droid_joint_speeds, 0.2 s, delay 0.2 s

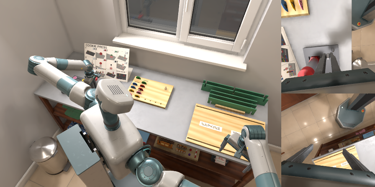R joints 106 71 -92 122 -79 98 -129, 469 -393 334, 0 0 -100, 0 100 0, 128. L joints 67 115 -100 117 -96 57 -53, 214 659 111, 1 0 -100, -83 -56 -1, 18. Torso joints 721. Base. Camera -101 -451 1330, 36 53 -77, 80 -60 -4

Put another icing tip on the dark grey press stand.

[0.00, 0.00, 0.00, 0.00, 0.00, 0.00, 0.00, 0.00, -0.03, -0.10, -0.22, -0.09, -0.09, -0.24, 0.04, 1.00, 0.000, 0.000, 0.000, 0.00]
